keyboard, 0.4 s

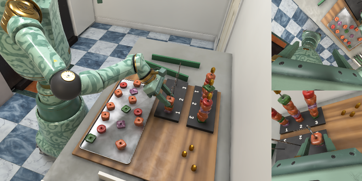R 139 621 598, 66 71 -23, -34 1 -94, 44. L -156 302 904, 0 100 0, 17 0 -98, 110. Base. Camera 1539, 0 69 72, 100 0 0

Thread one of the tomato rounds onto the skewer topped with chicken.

R> a58 f6 w7 e12 z6
